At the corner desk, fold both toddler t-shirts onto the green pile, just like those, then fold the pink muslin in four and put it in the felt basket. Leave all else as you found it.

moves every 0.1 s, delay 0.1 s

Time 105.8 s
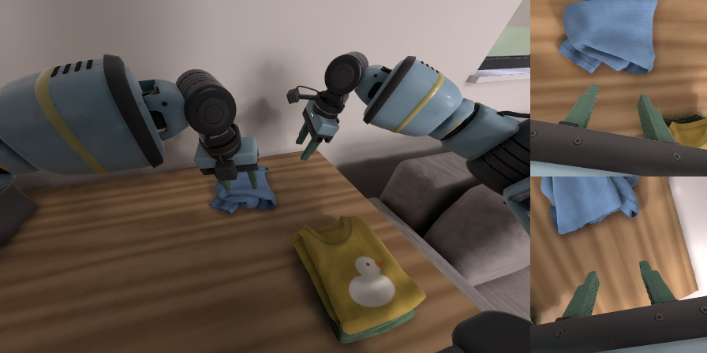C538 R522567367473594522488475596052e595536307 L484570331514596526599486501054e413522272 E484538

R481514519503494502500 L523506512501487494496
R478515518503493502500e480505507 L522507512501488494500
R478515517502494502500e478503507 L521507511502488494500
R486509511502497501500 L513504507501492496500
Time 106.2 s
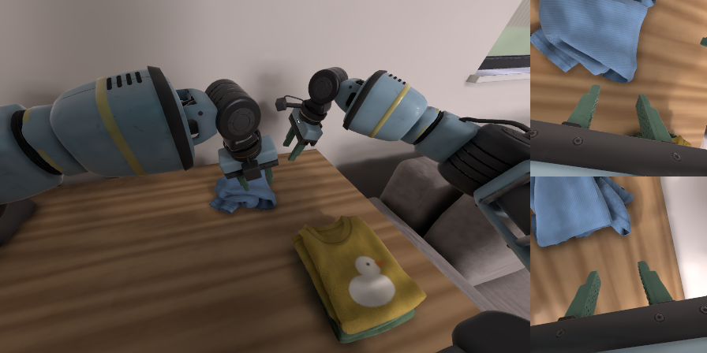C538 R513574375468592522479471593052e586539311 L494573336517594530595477519050e421524275 E484538

R495504503
L501500500
R500500500500500500500
hold
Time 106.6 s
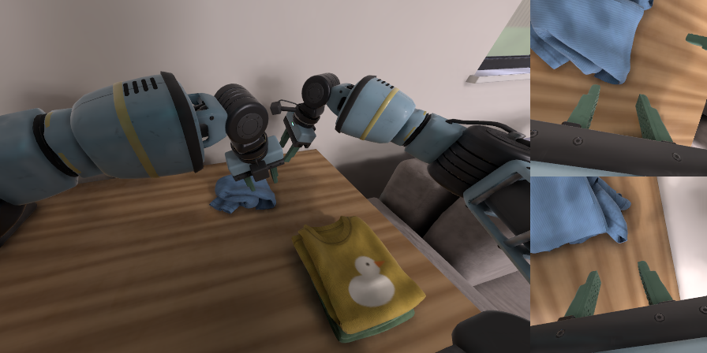C538 R511576377468592523478469593052e583540312 L496574338517593531594475524050e424525276 E484538

R500500500
hold
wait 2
R501499500
hold
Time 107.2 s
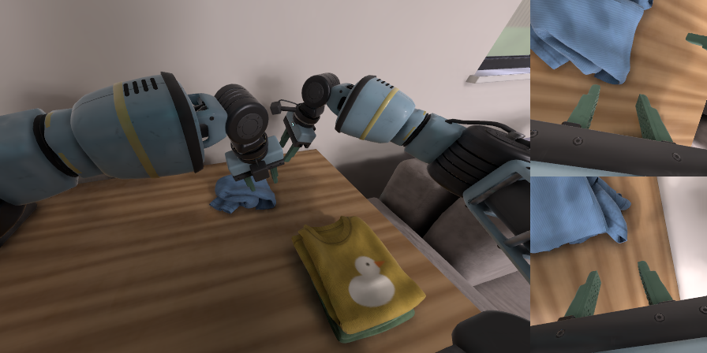C538 R511576377467592523478469593052e583540312 L496574338517593531594475524050e424525276 E484538

hold
hold
R498505496497499502497 L499503500501500500500
R496510492494498504496 L498506499501500501500
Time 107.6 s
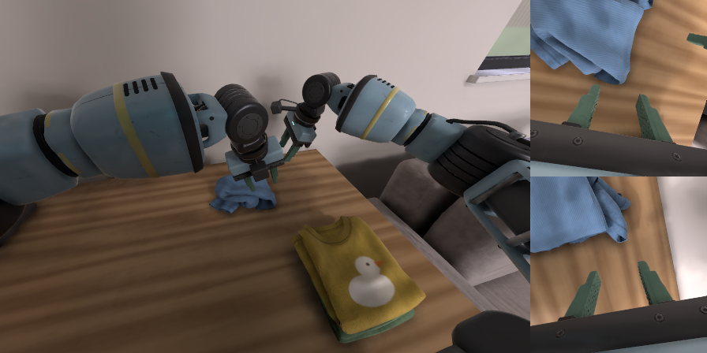C538 R511576377467592522478470593051e583540312 L496574338517593532594475524050e424525276 E484538

R495512490492498505500 L498508498
R495511490493498505500 L498508498501500501497
R495511490493498505500 L498508499501500501500
R496511490493498505497 L498507499500500501500
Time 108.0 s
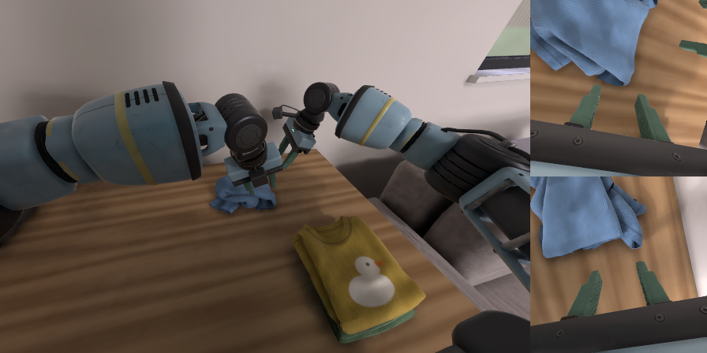C538 R509581373460591511477478595048e583544312 L495577337516593533594476523047e423526276 E484538

R496512490492498505500 L498507498500500502500
R496511491492498505500 L498508498
R495511491493498505500 L498508498501499501500
R495511490493498505497 L497507499501499501497
